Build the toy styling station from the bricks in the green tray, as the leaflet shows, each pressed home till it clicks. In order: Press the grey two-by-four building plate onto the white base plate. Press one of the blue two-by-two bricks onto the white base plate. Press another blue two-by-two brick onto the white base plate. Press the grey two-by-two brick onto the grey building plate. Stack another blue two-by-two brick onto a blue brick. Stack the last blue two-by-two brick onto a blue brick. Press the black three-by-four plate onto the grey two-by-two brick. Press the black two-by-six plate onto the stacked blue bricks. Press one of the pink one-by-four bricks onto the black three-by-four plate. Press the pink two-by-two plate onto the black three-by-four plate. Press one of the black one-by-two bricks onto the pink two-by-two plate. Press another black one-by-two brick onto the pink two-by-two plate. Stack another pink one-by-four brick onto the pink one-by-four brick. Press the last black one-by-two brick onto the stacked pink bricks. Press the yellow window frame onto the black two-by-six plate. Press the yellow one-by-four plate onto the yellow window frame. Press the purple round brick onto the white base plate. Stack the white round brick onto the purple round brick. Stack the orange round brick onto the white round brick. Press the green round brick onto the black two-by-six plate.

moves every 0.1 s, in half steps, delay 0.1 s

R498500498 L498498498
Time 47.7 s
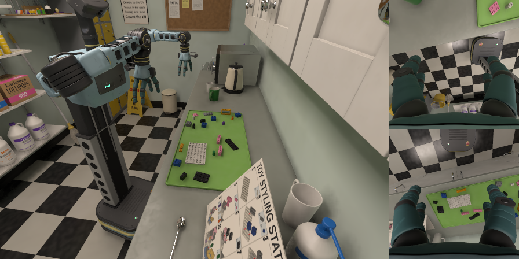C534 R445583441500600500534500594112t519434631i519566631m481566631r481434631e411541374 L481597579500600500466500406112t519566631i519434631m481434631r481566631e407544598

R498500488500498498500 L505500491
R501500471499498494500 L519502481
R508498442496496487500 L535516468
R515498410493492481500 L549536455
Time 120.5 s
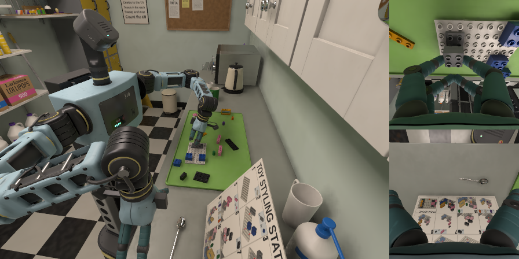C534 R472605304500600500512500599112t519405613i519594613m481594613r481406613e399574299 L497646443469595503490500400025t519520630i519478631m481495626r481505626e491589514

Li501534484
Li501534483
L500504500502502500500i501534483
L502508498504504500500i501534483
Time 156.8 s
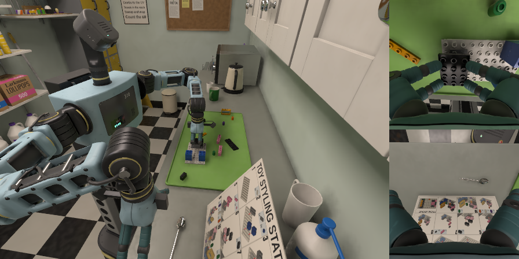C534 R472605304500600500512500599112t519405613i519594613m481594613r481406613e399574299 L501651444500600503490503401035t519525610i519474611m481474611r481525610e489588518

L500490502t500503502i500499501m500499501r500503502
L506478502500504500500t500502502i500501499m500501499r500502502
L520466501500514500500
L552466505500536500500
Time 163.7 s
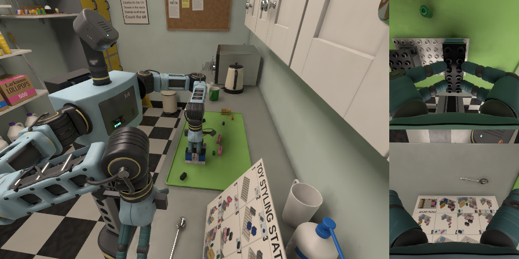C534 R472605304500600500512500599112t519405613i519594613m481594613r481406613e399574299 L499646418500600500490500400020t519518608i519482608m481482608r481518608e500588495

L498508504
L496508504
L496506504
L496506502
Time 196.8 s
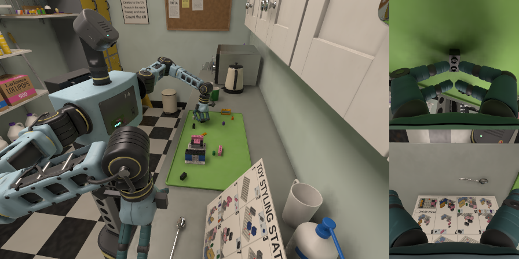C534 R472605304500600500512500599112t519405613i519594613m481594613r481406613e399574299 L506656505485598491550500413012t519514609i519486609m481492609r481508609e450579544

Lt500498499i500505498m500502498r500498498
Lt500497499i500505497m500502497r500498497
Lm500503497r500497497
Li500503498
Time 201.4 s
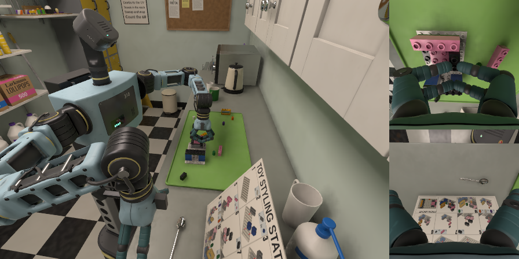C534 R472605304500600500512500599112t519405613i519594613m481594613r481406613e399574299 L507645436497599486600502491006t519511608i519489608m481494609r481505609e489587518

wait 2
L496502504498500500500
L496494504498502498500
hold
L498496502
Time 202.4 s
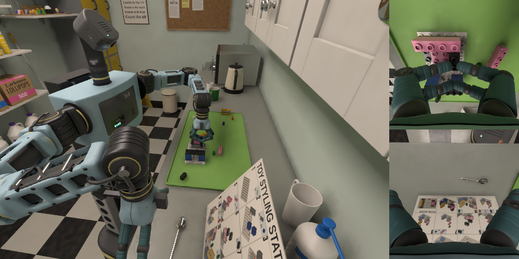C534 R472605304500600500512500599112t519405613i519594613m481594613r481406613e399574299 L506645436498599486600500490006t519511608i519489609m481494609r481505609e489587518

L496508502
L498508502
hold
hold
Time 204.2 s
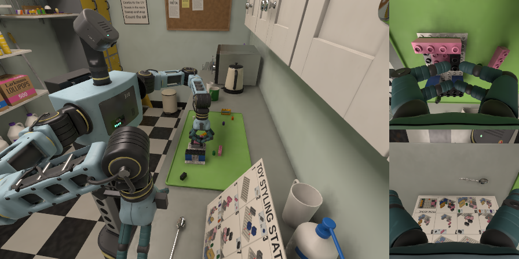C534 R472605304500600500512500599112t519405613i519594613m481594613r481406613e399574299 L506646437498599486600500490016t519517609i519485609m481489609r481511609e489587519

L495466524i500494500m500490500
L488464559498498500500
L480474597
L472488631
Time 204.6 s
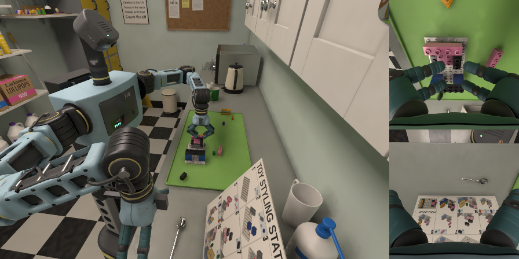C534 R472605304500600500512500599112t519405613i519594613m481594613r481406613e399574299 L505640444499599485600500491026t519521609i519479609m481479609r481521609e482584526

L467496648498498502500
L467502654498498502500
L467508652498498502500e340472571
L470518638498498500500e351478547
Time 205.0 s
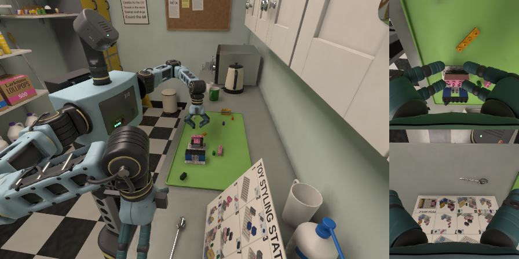C534 R472605304500600500512500599112t519405613i519594613m481594613r481406613e399574299 L499640469499599483600500492026t519521609i519479609m481479609r481521609e457580542

L473528619e378484527
L481538583e423490512
L489538551
L495528524
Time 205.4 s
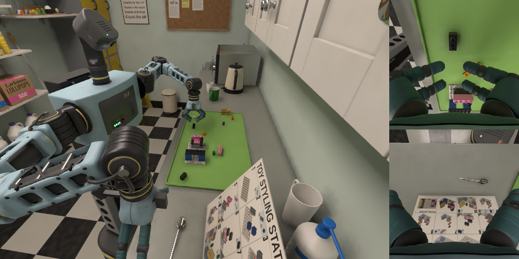C534 R472605304500600500512500599112t519405613i519594613m481594613r481406613e399574299 L496646485499598482600500493026t519521609i519479609m481479609r481521609e441577545

L497514510
hold
hold
hold
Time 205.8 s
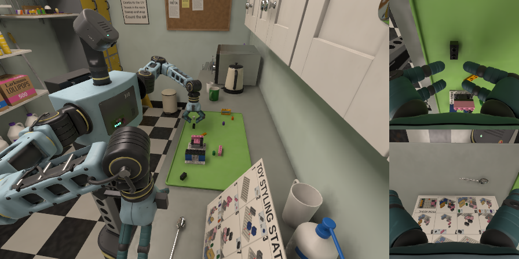C534 R472605304500600500512500599112t519405613i519594613m481594613r481406613e399574299 L496648487499598483600500493026t519521609i519479609m481479609r481521609e440577545

hold
L500508500
L500518500
L498530500
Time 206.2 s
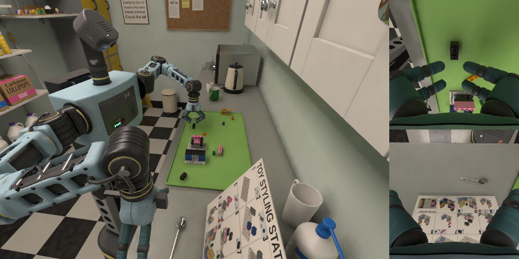C534 R472605304500600500512500599112t519405613i519594613m481594613r481406613e399574299 L496648487499599483600500493026t519521609i519479609m481479609r481521609e440577545

L498538502
L498536502
L498530502
L498518500
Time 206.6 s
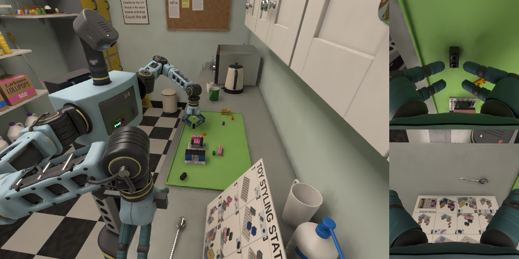C534 R472605304500600500512500599112t519405613i519594613m481594613r481406613e399574299 L496654487499599483600500493026t519521609i519479609m481479609r481521609e442577545

hold
hold
hold
Lt500495501i500505501m500505500r500495500
hold
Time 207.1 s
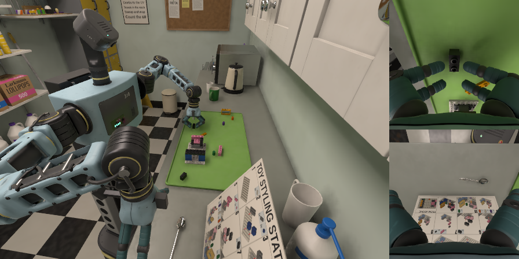C534 R472605304500600500512500599112t519405613i519594613m481594613r481406613e399574299 L496656487499599483600500493026t519520609i519479609m481479609r481521609e443577545

Lt500495500i500505500m500505500r500495500
Lt500495500i500505500m500505500r500495500
Lt500495500i500505500m500505500r500495500
Lt500495500i500505500m500505500r500495500
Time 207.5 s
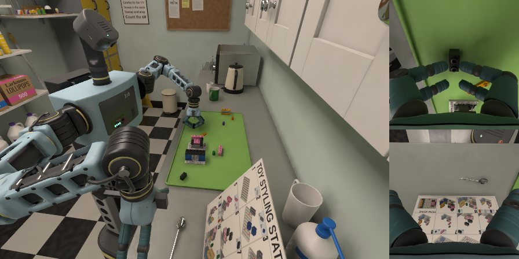C534 R472605304500600500512500599112t519405613i519594613m481594613r481406613e399574299 L496656487499599483600500493013t519514609i519485609m481485609r481515609e443577545

Lt500499500i500505500m500505500r500495500
Li500500499m500505500r500495500
Lt500501499m500505500r500495500
Li500499499m500505500r500495500
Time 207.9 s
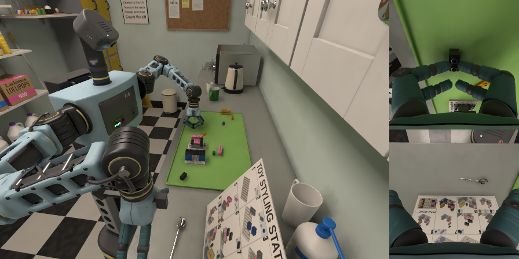C534 R472605304500600500512500599112t519405613i519594613m481594613r481406613e399574299 L496656487499599483600500493010t519513610i519487610m481490609r481509609e443577545

Lt500499499i500501499m500501499r500500499
Lt500496498i500505497m500503497r500498497
Lr500498497
hold
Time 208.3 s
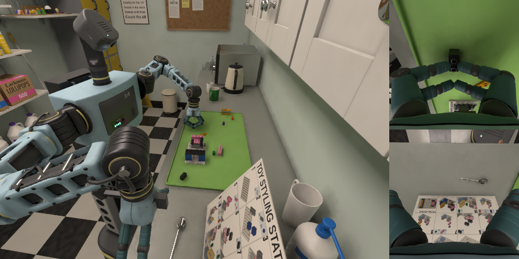C534 R472605304500600500512500599112t519405613i519594613m481594613r481406613e399574299 L496656487499599483600500493006t519511608i519489608m481493608r481507608e443577545

Li500503500
Li500504499r500497498
Lt500497499m500503498
Li500505498m500504498r500496498
Lt500496498i500505497m500505497r500495497
Li500506497
Lt500495497i500507496m500505496r500494496
hold
L498498500t500494496i500508495m500506495
L498486500
L498468496
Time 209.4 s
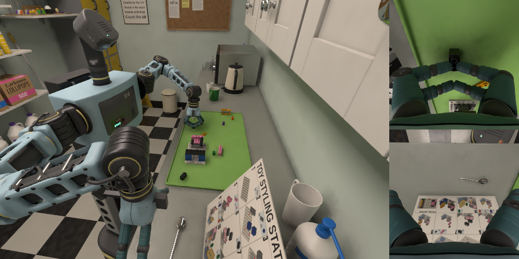C534 R472605304500600500512500599112t519405613i519594613m481594613r481406613e399574299 L496656487499599483600500493006t519511608i519489608m481494607r481506607e443577545

L497440482
L496420462
L494414426
L496422392
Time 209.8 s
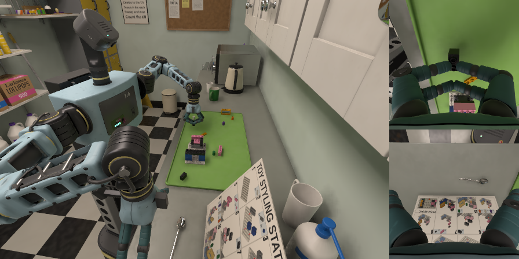C534 R472605304500600500512500599112t519405613i519594613m481594613r481406613e399574299 L496646483499599483600499493006t519510608i519488609m481494607r481506607e444577545

L494440365500502502500
L495458351
L493474345498502502500
L491486347e652520409
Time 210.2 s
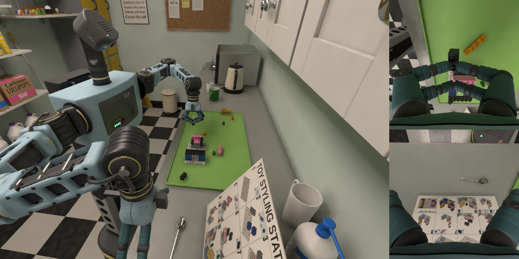C534 R472605304500600500512500599112t519405613i519594613m481594613r481406613e399574299 L495637464499599484600500492006t519510608i519488609m481494607r481506607e460580541

L490508365e626516407
L492530393t500496498i500510493r500494496
L494544436
L496544470
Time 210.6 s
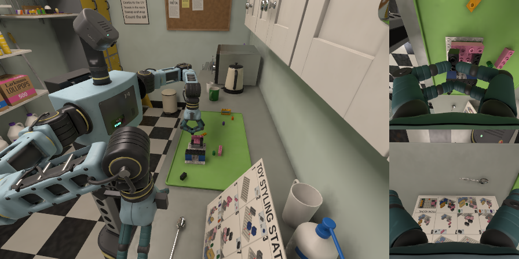C534 R472605304500600500512500599112t519405613i519594613m481594613r481406613e399574299 L494638439498599484600501492006t519510608i519489609m481494607r481506607e485584523

L496532492
hold
L498506502i500508494m500505497r500495497
Lt500497499i500505497m500503499r500498499
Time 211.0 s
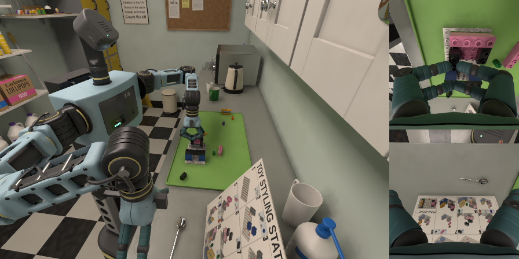C534 R472605304500600500512500599112t519405613i519594613m481594613r481406613e399574299 L494643437498599483600500492006t519511609i519489609m481494607r481505607e486586522

Lt500498499i500504497m500502499
hold
L498502504502502500500
L498506506506502502500
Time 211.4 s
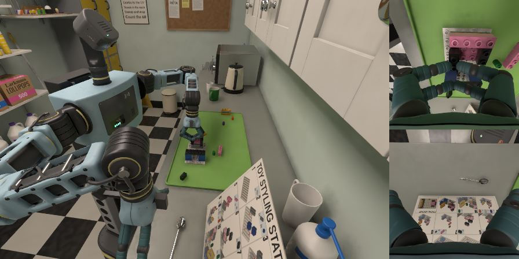C534 R472605304500600500512500599112t519405613i519594613m481594613r481406613e399574299 L494643437498598483600500492006t519511609i519489609m481494608r481506608e486586522

L498510506508502502500
L500510504
L502508502
L502506502
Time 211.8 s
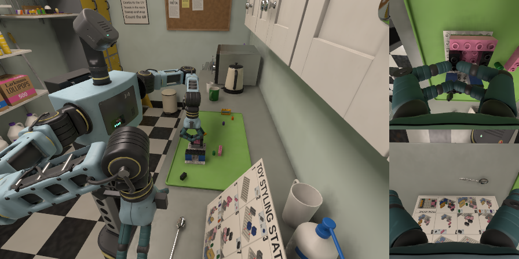C534 R472605304500600500512500599112t519405613i519594613m481594613r481406613e399574299 L494644437497599486600502491006t519511609i519489609m481494608r481506608e487586521

L500506502
L498506502
L498508504t500497498
L500510504i500505497m500504497r500496498
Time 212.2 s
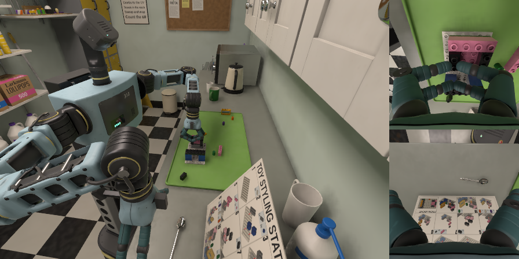C534 R472605304500600500512500599112t519405613i519594613m481594613r481406613e399574299 L494645437497599487600502491006t519511609i519489608m481494608r481506608e487586521

L500510504t500496498i500506497r500496497
L500510504t500496498i500507496m500505496r500495496
Li500508496m500506496r500494496
Lt500495497i500509495m500507495r500493495
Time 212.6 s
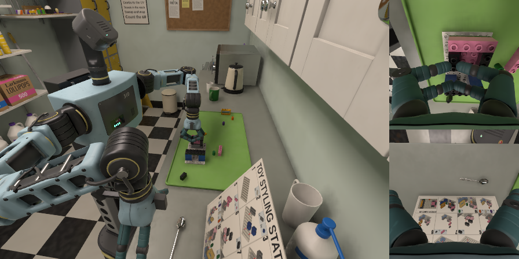C534 R472605304500600500512500599112t519405613i519594613m481594613r481406613e399574299 L494645437497599487600502491006t519510608i519488608m481494608r481506608e487586521

hold
hold
L500502504496500500500
L498494504494500498500
hold
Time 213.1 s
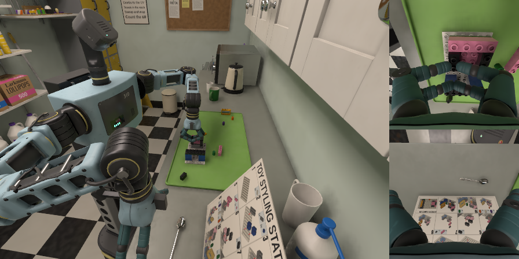C534 R472605304500600500512500599112t519405613i519594613m481594613r481406613e399574299 L494645437497599487600501491006t519510608i519489608m481494608r481505607e487587521

L500496502
L498500502
L498502500t500495497i500508495m500505496r500495496
L498504502t500497498i500505497m500503498r500498498
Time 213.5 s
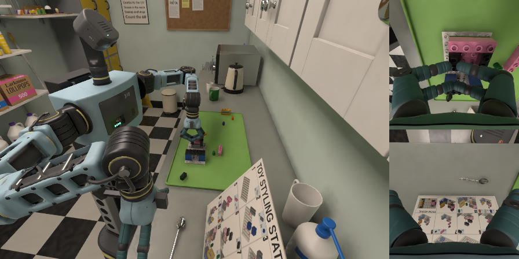C534 R472605304500600500512500599112t519405613i519594613m481594613r481406613e399574299 L494645438498599485600500491006t519511608i519489609m481494608r481505607e486586522

L500506502t500498499i500504498m500502499r500498499
L500506502
L498508502m500503498
Lt500497498i500505497m500504497r500496497
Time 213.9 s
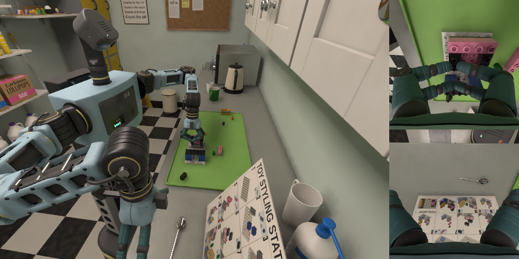C534 R472605304500600500512500599112t519405613i519594613m481594613r481406613e399574299 L495646438498599485600500491006t519511609i519489609m481494608r481506608e486586522

Lt500496498i500506497m500505497r500495497
Lt500495497i500507495m500505496r500495496
Li500508495m500506496r500494496
Lt500494497i500509494m500507495r500493495
hold
L500502502t500497498i500505497m500503497r500497497
L500500502t500500499i500500499m500499500r500501500
Lt500502500i500498500m500498500r500503500
L500498502t500505500i500495500m500496500r500504500
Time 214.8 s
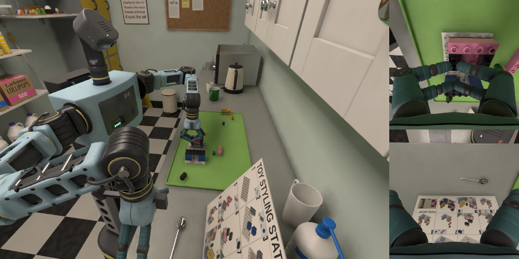C534 R472605304500600500512500599112t519405613i519594613m481594613r481406613e399574299 L495646438498599485600500491006t519511608i519489608m481493608r481506608e486587522

L498496502t500509500i500490500m500488500r500511500
L498494502t500507501r500511501
L498486502i500495501m500491501
L498470500r500505501
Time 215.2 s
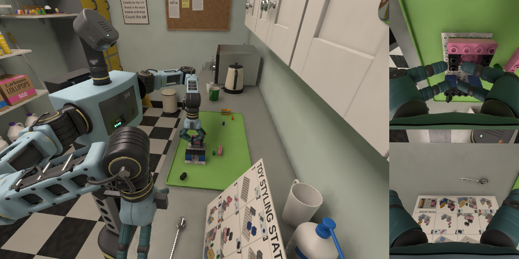C534 R472605304500600500512500599112t519405613i519594613m481594613r481406613e399574299 L495646438498599485600500491022t519519609i519480608m481484608r481516608e486586522

L498456500
L498448500i500501500
L498456502m500499500
L498474502
